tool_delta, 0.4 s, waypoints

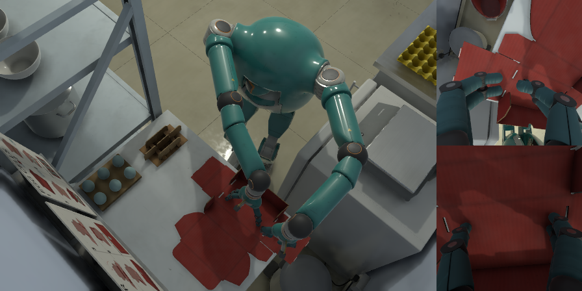R 144 1358 418, -13 99 -11, -72 -2 70, 126, tips 0 -75 145, 12 74 147, -12 73 147. L 243 1297 300, -14 99 8, -94 -16 30, 20, tips 0 20 130, 12 -18 131, -12 -18 131. Base. Camera 1376, 3 89 45, 100 -4 0

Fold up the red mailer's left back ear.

R496498509500499501500t500500500i500500499m500494502 L549493536504501545499t500500500i500500500m500501500 B500500500
